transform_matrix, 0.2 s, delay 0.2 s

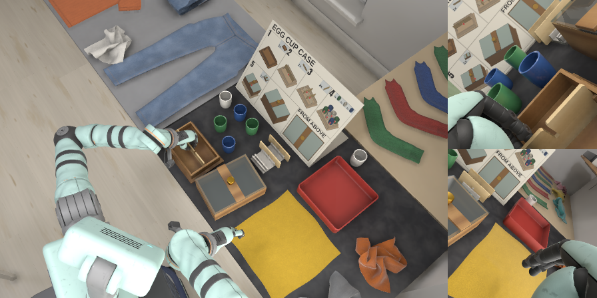R 405 9 198, 0 0 -100, 100 0 0, 81, tips 13 -10 103, 18 89 104, 3 90 105. L 473 375 50, 8 2 -100, -99 -14 -9, 2, tips 13 -31 104, 18 -46 106, 2 -46 105. Base. Camera 312 -190 1228, 20 39 -90, 89 -46 0
right matrix: 0.000 1.000 -0.003 0.405 1.000 0.000 -0.002 0.009 -0.002 -0.003 -1.000 0.198; gripper: 0.081; thumb: 0.013 -0.010 0.103; index: 0.018 0.089 0.104; middle: 0.003 0.090 0.105
left matrix: 0.143 -0.986 0.085 0.473 -0.990 -0.142 0.022 0.375 -0.010 -0.087 -0.996 0.050; gripper: 0.002; thumb: 0.013 -0.031 0.104; index: 0.018 -0.046 0.106; middle: 0.002 -0.046 0.105
base: 0.000 0.000 0.000

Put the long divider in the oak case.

right matrix: 0.000 1.000 -0.002 0.405 1.000 0.000 -0.001 0.009 -0.001 -0.002 -1.000 0.198
left matrix: 0.143 -0.986 0.085 0.473 -0.990 -0.142 0.022 0.376 -0.010 -0.087 -0.996 0.050; gripper: 0.017; thumb: 0.013 -0.024 0.104; index: 0.017 -0.055 0.106; middle: 0.003 -0.054 0.105
